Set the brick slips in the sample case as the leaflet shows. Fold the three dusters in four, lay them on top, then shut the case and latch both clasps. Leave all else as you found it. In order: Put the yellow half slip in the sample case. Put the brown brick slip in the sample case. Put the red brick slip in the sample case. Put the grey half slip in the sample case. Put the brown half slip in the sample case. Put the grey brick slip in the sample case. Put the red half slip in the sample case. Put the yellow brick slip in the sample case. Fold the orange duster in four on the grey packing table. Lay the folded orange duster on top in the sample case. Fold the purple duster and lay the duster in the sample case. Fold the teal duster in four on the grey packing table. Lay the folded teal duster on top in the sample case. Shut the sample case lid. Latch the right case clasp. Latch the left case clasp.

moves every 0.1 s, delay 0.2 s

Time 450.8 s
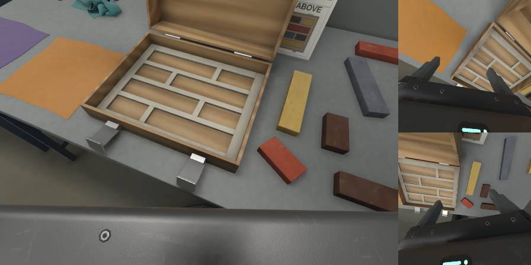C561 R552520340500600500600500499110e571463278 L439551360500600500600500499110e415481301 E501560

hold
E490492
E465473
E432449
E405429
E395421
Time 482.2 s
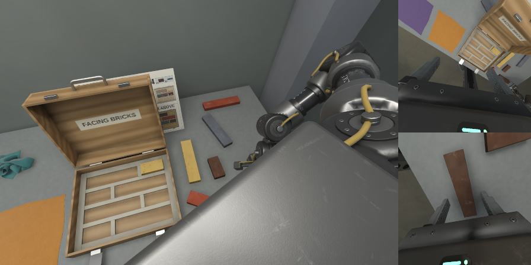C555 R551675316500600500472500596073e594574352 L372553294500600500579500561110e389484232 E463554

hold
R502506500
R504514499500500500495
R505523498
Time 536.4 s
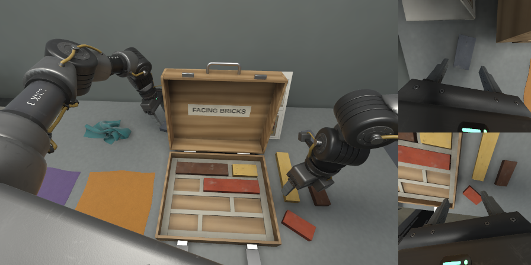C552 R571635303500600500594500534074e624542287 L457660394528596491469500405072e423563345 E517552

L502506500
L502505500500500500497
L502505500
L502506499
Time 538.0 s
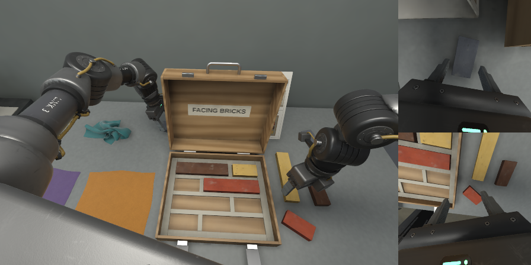C552 R571635303500600500594500534074e624542287 L460669394528596491470500405068e428570344 E517552

L501506500
L502505500
L502505499500500500497
L502505499
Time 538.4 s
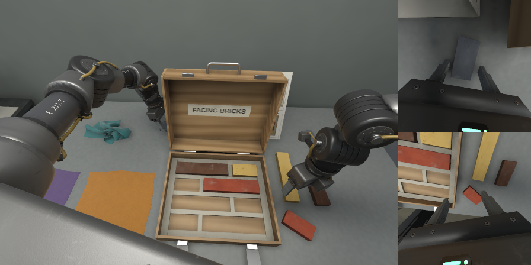C552 R571635303500600500594500534074e624542287 L461672394528596491470500405066e430572344 E517552

L502506499
L502506499
L501505499
hold
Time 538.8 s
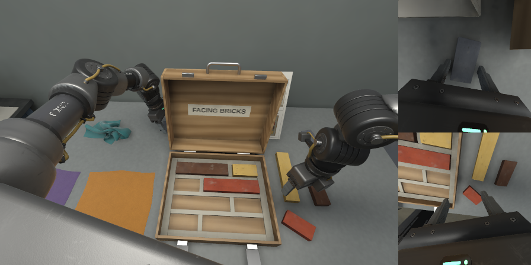C552 R571635303500600500594500534074e624542287 L461674393528596491470500405063e432574344 E517552

hold
hold
L500499500500500500460
L500499500500500500460
L500500500500500500460
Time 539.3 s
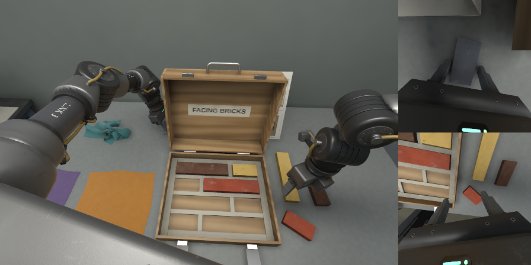C552 R571635303500600500594500534074e624542287 L462675393528596491470500405063e432575344 E517552

L500500500500500500460
L500500500500500500490
L500500500500500500490
L500500500500500500490
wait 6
L500501501
hold
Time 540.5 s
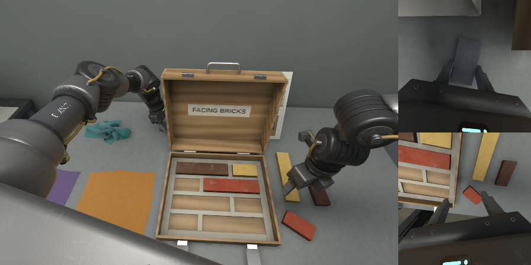C552 R571635303500600500594500534074e624542287 L462675393528596491470500405050e432575344 E517552

hold
hold
L499494501
L497487502
L494476503
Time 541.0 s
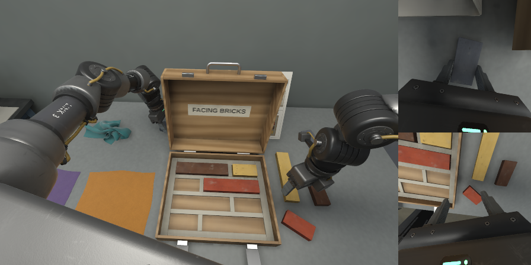C552 R571635303500600500594500534074e624542287 L462675394528596491470500405050e433576344 E517552

L488470501e478474503
L476468498e467470501
L464471494e460472498
L458475491e457476492
